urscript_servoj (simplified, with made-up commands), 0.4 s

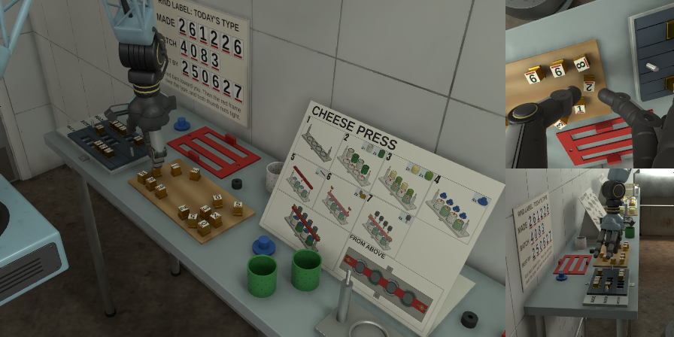R joints -3 30 19 127 -19 23 -33, 543 179 71, 2 5 -100, 35 94 5, 23, tips 0 -24 176, 30 122 159, 0 22 178, -30 119 162. Torso joints 498. Camera -25 -728 735, 59 58 -56, 71 -71 1
servoj([-0.0521, 0.5320, 0.3285, 2.2197, -0.3270, 0.3995, -0.5814])
rq_move(217)
set_thumb([0.000, -0.024, 0.176])
set_index([0.030, 0.122, 0.159])
set_middle([0.000, 0.022, 0.178])
set_ring([-0.030, 0.119, 0.162])
set_torso([0.498])

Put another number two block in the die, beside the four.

servoj([-0.0729, 0.5642, 0.3035, 2.2175, -0.3446, 0.3679, -0.5657])
set_index([0.030, 0.125, 0.157])
set_ring([-0.030, 0.124, 0.156])
